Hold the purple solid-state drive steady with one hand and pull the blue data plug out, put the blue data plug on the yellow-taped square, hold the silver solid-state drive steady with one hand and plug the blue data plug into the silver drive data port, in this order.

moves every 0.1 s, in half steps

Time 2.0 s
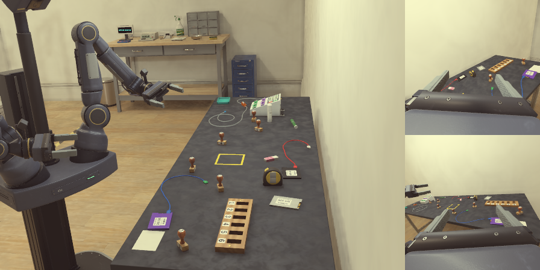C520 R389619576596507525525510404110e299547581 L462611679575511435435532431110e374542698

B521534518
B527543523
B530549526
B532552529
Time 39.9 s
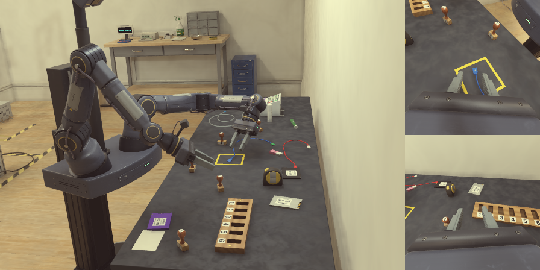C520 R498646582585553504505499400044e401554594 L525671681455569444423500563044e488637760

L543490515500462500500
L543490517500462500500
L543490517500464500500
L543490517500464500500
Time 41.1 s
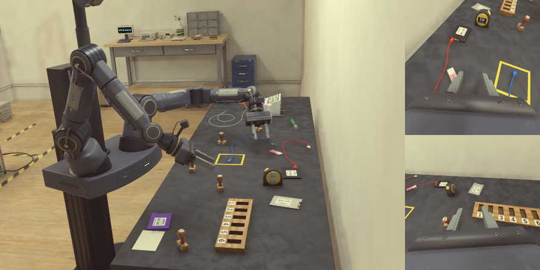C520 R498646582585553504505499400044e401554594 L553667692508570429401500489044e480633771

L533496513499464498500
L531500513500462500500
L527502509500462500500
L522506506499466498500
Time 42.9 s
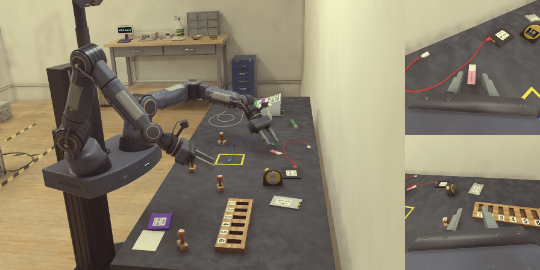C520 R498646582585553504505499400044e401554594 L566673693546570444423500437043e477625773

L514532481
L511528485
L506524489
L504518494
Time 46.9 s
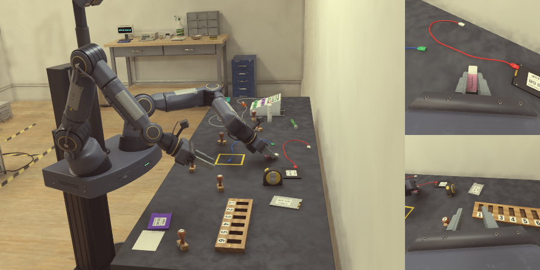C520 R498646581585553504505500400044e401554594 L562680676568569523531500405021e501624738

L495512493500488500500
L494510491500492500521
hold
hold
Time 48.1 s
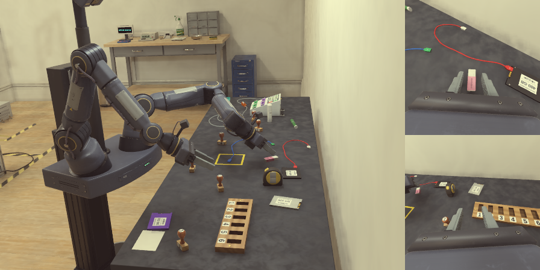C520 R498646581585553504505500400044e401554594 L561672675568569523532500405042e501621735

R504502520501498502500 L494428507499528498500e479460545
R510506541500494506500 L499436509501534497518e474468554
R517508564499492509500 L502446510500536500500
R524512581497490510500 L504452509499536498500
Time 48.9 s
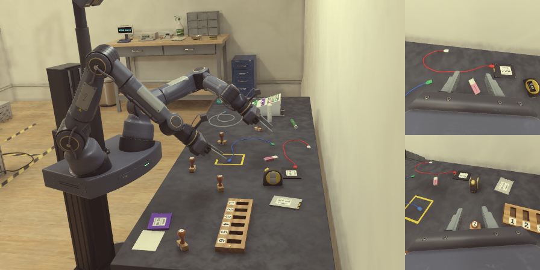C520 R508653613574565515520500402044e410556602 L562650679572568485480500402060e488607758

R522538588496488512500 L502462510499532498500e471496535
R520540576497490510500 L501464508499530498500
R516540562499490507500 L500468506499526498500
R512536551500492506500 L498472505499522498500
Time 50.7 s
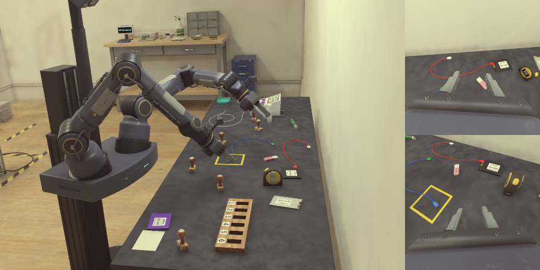C520 R516666641563572528540500408044e430565606 L559641692569567472463500407060e468606768

B512465567
B513462573
B513461574
B513460575
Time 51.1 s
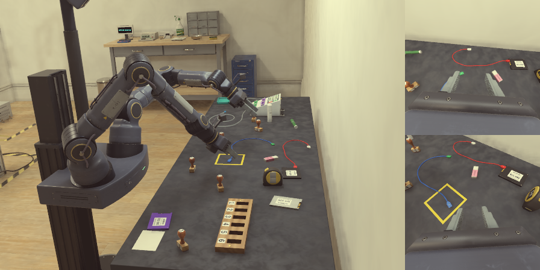C520 R518666654556572541559500419044e441565601 L548641713574567488484500401060e443606768

B512463571
B512465568
B510469558
B508474549
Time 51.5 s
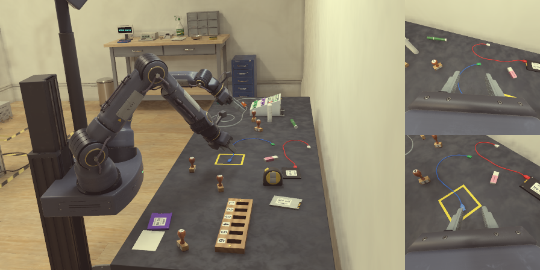C520 R516666665547572551574500433044e451565599 L534641730575567503504500400060e420606763

B506481537
B504487524
B501494510
hold
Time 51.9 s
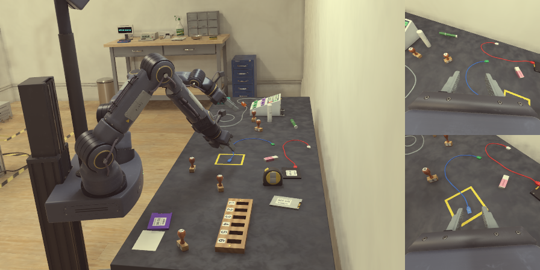C520 R515666670543572555579500438044e455565599 L528641735574567509511500401060e411606759

hold
hold
hold
hold
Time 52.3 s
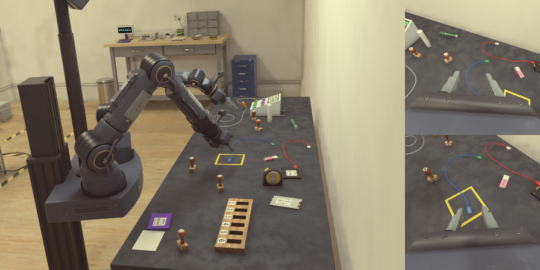C520 R515666670543572555579500438044e455565599 L528641735574567509511500401060e411606759

hold
R494516507495494504488
R496524512491488506500
R508526514490484506500
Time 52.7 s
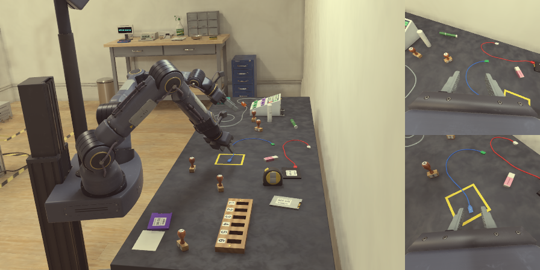C520 R515669671539575554581500442040e463571591 L528641735574567508511500401060e411606759

R506528519488482507500
R502532521488482507500
R497532520490482506500
R500532515491486506500
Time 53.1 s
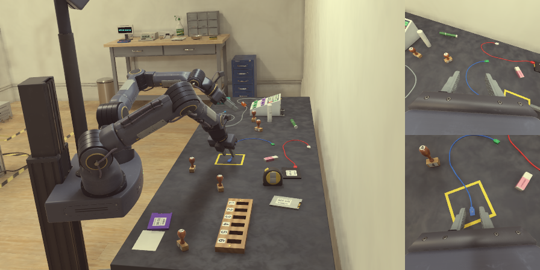C520 R516677676526582551589500454032e475587583 L528641736574567509511500401060e411606759

R501530513493490505500
R500524511496492501500
R500518506
R500508500
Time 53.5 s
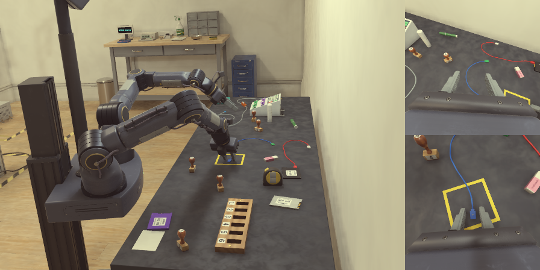C520 R517682678523584550591500459032e478595585 L528641735574567508511500401060e411606759

R499502498500500500500
hold
R497498499
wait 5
R497496497500500500468
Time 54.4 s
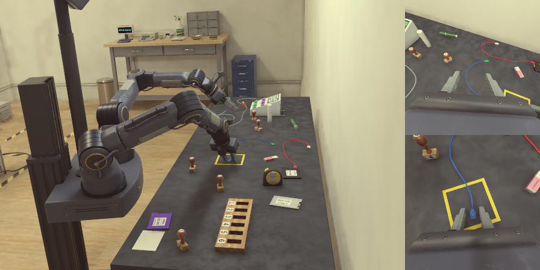C520 R517682678523584550591500459032e478595585 L528641735574567508511500401060e411606759

hold
R499498498
hold
hold
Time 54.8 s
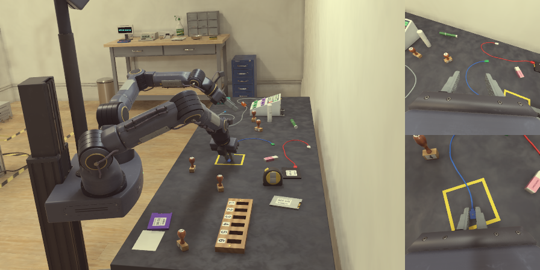C520 R517682678523584550591500459013e478595585 L528641735574567508511500401060e411606759

hold
hold
hold
R497488497500502500500
R495468493502504499500
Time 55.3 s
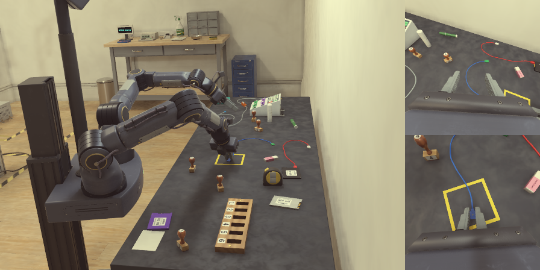C520 R516680678523584549591500458013e478594585 L528641735574567508511500401060e411606759

R494442490504506499500
R492422486504510499500
R491404484506512498500
R490396485506512498500
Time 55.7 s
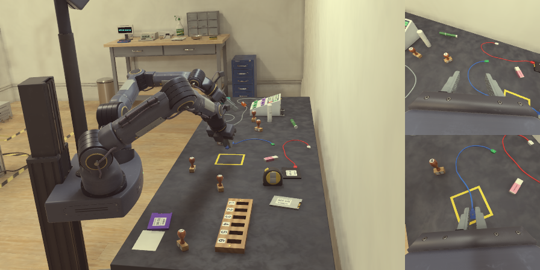C520 R515663675528581551587500451013e473583580 L528641735574566508511500401060e411606759

R489394483506512498500
R489392483505512496500
R491388482505514496500
R491388482505514496500
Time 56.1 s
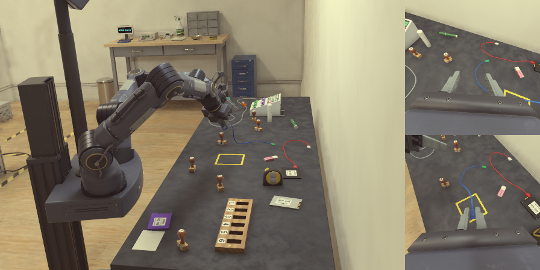C520 R513639672536579550582500442013e464570574 L528641735574566508511500401060e411606759

R489390483506514498500
R489392483505512496500
R490388480505512496500
R490390480505514496500
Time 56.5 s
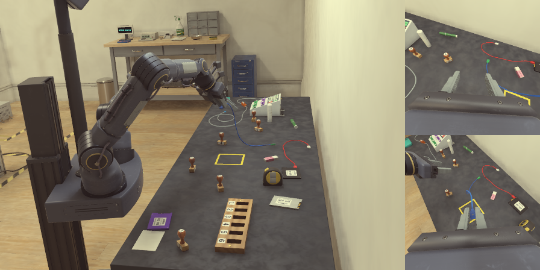C520 R511615668543576549576500435013e454561569 L528641735574566508511500401060e411606759

R491388482505514496500
R489390483505514496500
R490390480505514496500
R489392478505514496500
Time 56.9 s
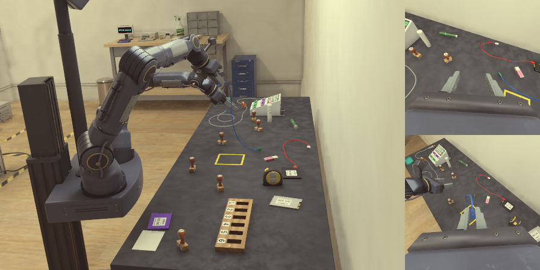C520 R509592664550573547568500427013e445555567 L528641735574567508511500401060e411606759

R488388477504514494500
R488394470502516495500
R490396463503520497500
R488398453505522496500
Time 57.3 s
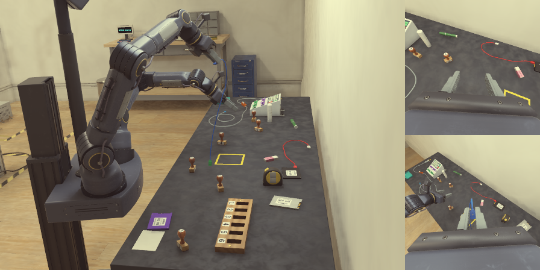C520 R507568658558570542558500418013e438551568 L528641735574567508511500401060e412606759

R485402441504524494500
R486412432502528495500
R485420420502532495500 L497498488500500500534
R482432408500534496500 L494498470500502500500
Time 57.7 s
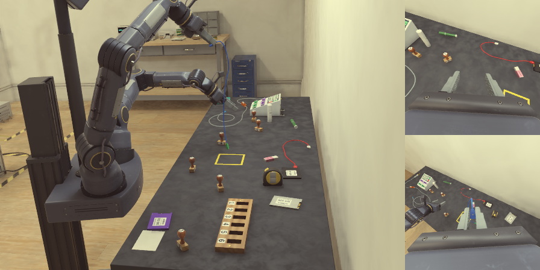C520 R504550643568567529539500408013e430548566 L528641734574567508511500401060e412606759

R482446395500536496500 L493496445502506499500
R483462388501536497500 L490496426501506497500
R483476384499538498500 L488498412499508498500e525496492
R485488383500538500500 L488498401500508500500e533496491
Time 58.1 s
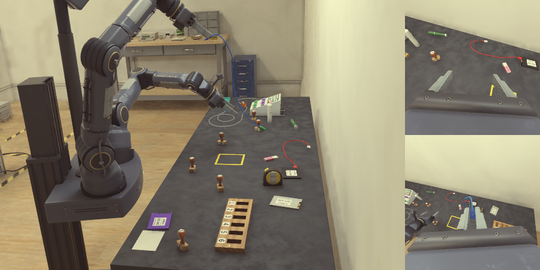C520 R500543619575565510513500401013e420546559 L526641718575566505506500400094e415604758

R485502383500538500500 L488500395500510500500e543492485
R485512383500536500500 L488498395500510500500e545492484
R483518382498534501500 L489498392499510498500e552494479
R483522384498534501500 L490498394501510497500e559496474
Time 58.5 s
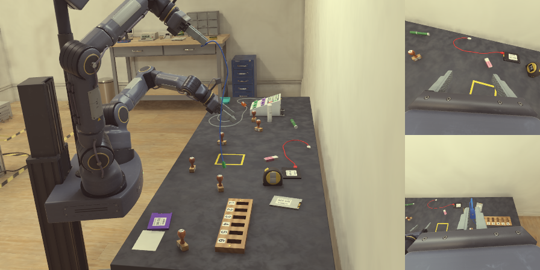C520 R497546594575565490487500401013e407546552 L523641695576565499499500400094e425602754

R488528389501534502500 L492500395499510498500e562496471
R493534391501532502500 L495502396500510500500e568496464
R498542393501530502500 L496502394500510500500e572500458
R504548397501528504500 L498502393499510498500e573502451
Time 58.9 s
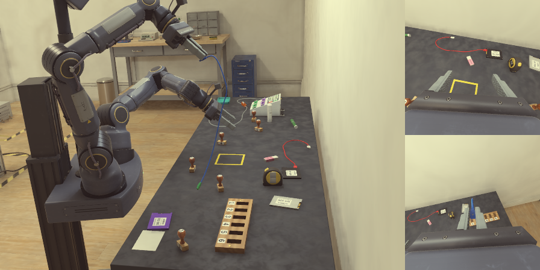C520 R496554571570567473464500407013e396547548 L522642672576565494492500400094e439602746

R511554403501526504500 L499502397499510498500e572504448
R518562411502522506500 L502502398499510498500e570502439
R526568420502518506500 L506502396499510498500e569506436
R534576430502516506500 L509504393499512498500e568510427
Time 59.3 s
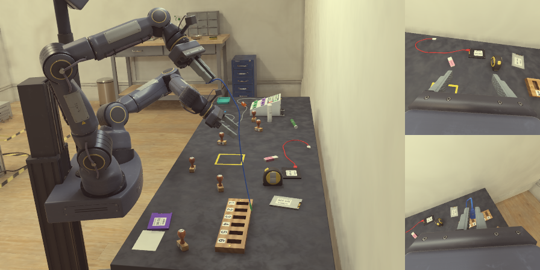C520 R501569552562570464449500414013e392547549 L523642649576564488484500401094e455602733

R542580442503512507500 L512504396500512500500e562510428
R547584451505508507500 L515504397499510498500e557512423
R552586462505504507500 L517506396499510498500e552514421
R553586472505502507500 L519506397499512498500e546516421
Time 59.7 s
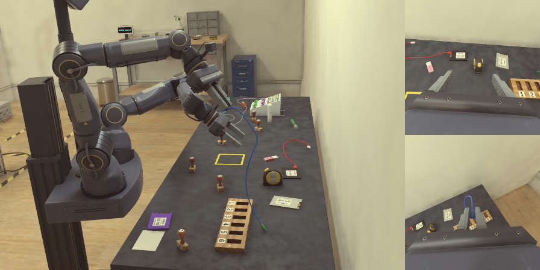C520 R512587542556575463445500417013e401547550 L527644626575563482476500403094e467605717

R557586481505498507500 L522508399499512498500e541516419
R560586489505496507500 L523510402499512498500e534518419
R562586494505494507500 L525514402499512498500e530520419
R565586500505492507500 L528522405499510498500e526528420
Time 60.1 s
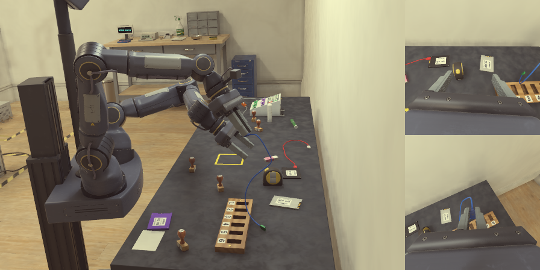C520 R526607539552579468447500415013e416548549 L532647605574563475468500405094e475608699

R564584504503490507500 L531534412499510498500
R564582509503490507500 L534548424499510498500
R562578514505490507500 L535556436499508498500
R556570516505490507500 L533558452
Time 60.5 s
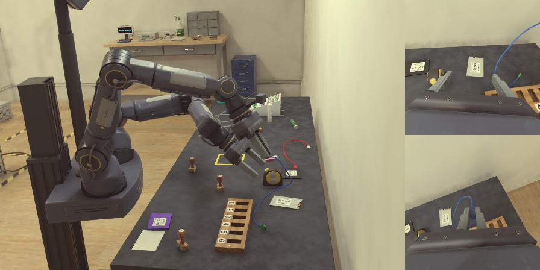C520 R540625541549583474454500411013e434554549 L540658588573562471463501407094e478616683

R550562517502488506500 L527556465497504499500
R543552515501490504500 L523550476
R536542514501492504500 L519542484499502498500
R526532511501494504500 L514532488
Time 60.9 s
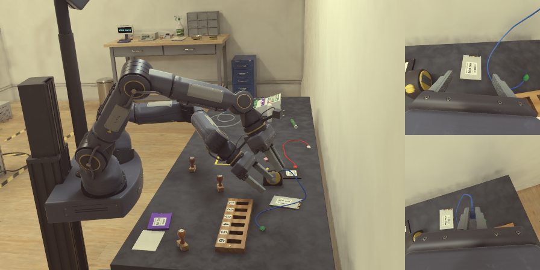C520 R549636543547586479460500408013e446562548 L545669583573562470461500408094e479623675

R516520507 L509520494
R506508504 L504508499
hold
hold
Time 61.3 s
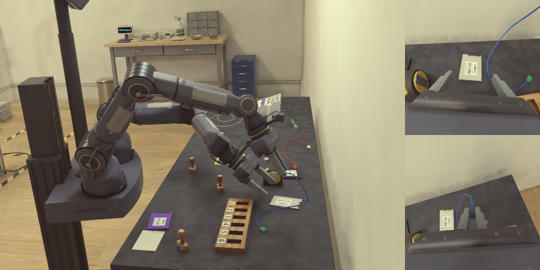C520 R551639543547586479461500408013e449564548 L546671582573562470461500408094e479625674

hold
hold
R497496503 L498498505
R498496505
